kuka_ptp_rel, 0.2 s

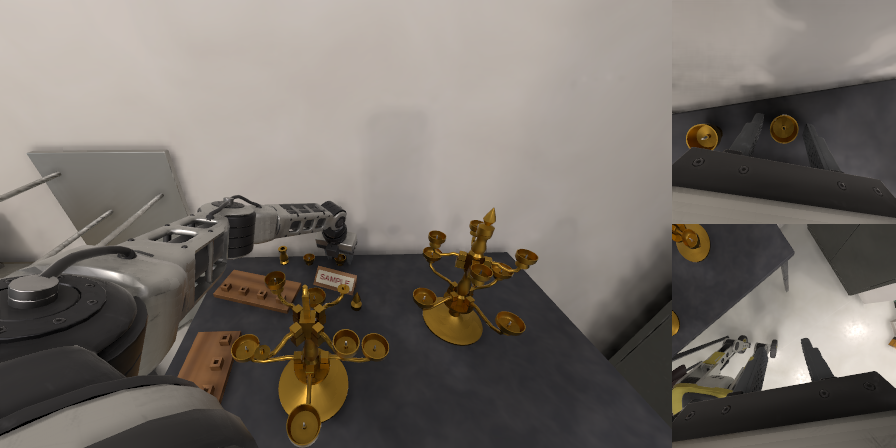R joints 146 77 -116 126 111 -97 28, 334 -299 369, 19 7 -98, 34 -94 0, 47. L joints 63 47 -81 47 74 -52 27, 582 471 25, 32 13 -94, 38 -93 0, 56. Torso joints 465. Base. Head 42 33. Camera 106 60 559, 62 56 -54, 67 -74 0

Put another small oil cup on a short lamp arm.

L: PTP_REL {A1 0.05, A2 -0.03, A3 0.05, A4 -0.12, A5 0.06, A6 -0.02, A7 -0.10}
L: GRIP(42.6)
